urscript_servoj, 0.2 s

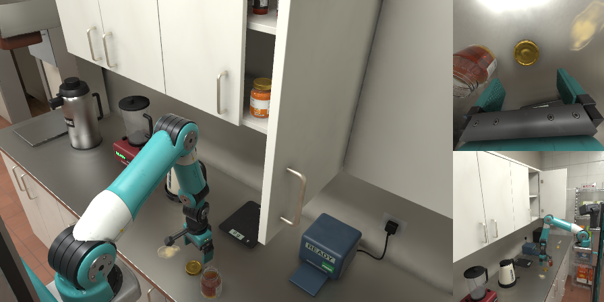R joints -7 60 115 0 5 -164, 614 -53 88, 1 0 -100, 15 99 0, 94. Torso joints 938. Camera 38 -666 1064, 63 54 -56, 65 -76 1
servoj([-0.1218, 1.0483, 2.0031, 0.0006, 0.0848, -2.8658])
rq_move(0)
set_torso([0.938])

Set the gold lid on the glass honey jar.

servoj([-0.1282, 1.0715, 2.0053, 0.0030, 0.0632, -2.8596])
rq_move(14)
